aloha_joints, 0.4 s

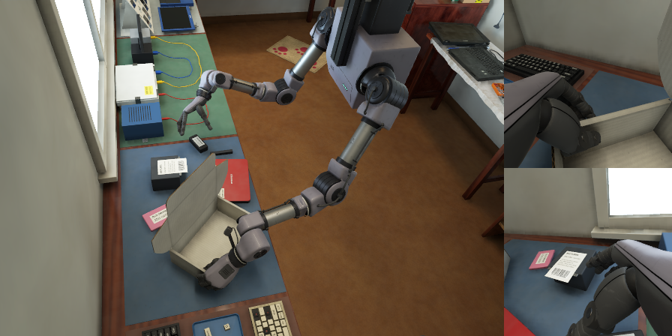R joints 22 0 92 38 -75 15, 598 -118 905, -6 69 -72, 100 7 -2, 96, tips 15 -12 123, 26 105 124, 5 106 125, -16 106 122, -40 102 103. L joints 29 23 58 25 -40 42, 667 474 828, 40 -40 -82, -71 -70 -1, 9, tips 15 -32 125, 21 -58 126, 5 -55 126, -11 -55 122, -30 -55 109. Torso joints 461. Base. Camera 729 1036 1989, -21 -63 -75, -97 24 7
[0.498, 0.395, 1.020, 0.430, -0.697, 0.741, 0.10, 0.015, -0.032, 0.125, 0.021, -0.058, 0.126, 0.005, -0.055, 0.126, -0.011, -0.055, 0.122, -0.030, -0.055, 0.109, 0.382, -0.004, 1.606, 0.658, -1.303, 0.254, 1.00, 0.015, -0.012, 0.123, 0.026, 0.105, 0.124, 0.005, 0.106, 0.125, -0.016, 0.106, 0.122, -0.040, 0.102, 0.103, 0.461, 0.000, 0.000, 0.000]

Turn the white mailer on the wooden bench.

[0.499, 0.395, 1.018, 0.431, -0.697, 0.740, 0.00, 0.017, -0.050, 0.119, 0.020, -0.049, 0.122, 0.005, -0.053, 0.124, -0.011, -0.051, 0.121, -0.029, -0.053, 0.109, 0.382, -0.005, 1.606, 0.658, -1.303, 0.254, 1.00, 0.015, -0.012, 0.123, 0.026, 0.105, 0.124, 0.005, 0.106, 0.125, -0.016, 0.106, 0.122, -0.040, 0.102, 0.103, 0.461, 0.000, 0.000, 0.000]
